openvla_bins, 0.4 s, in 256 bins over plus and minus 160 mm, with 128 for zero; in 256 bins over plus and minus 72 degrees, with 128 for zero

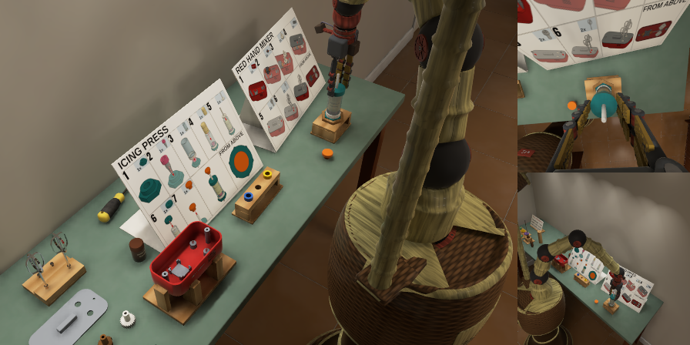R 239 -268 1576, -1 70 71, 60 -57 57, 52. Base. Camera 1960, 1 -71 -71

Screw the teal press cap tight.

128 129 128 128 128 128 129 128 128 128
